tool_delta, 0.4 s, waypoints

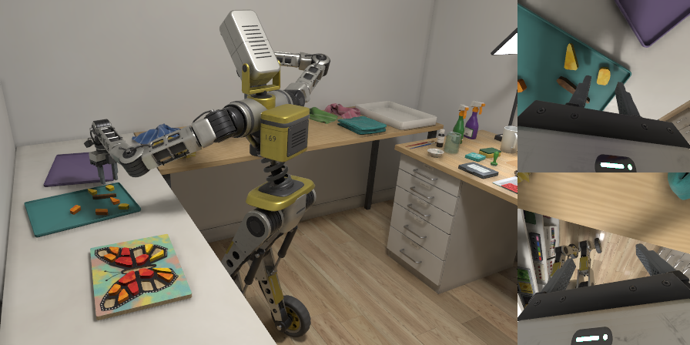R -10 493 1988, 0 100 0, 60 0 80, 110. L -577 699 1551, 1 100 0, 64 -1 76, 45. Base. Camera 750, 1 39 92, 100 -1 0

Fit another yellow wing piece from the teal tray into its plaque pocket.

R500500500 L501501503500501500500 B500500500
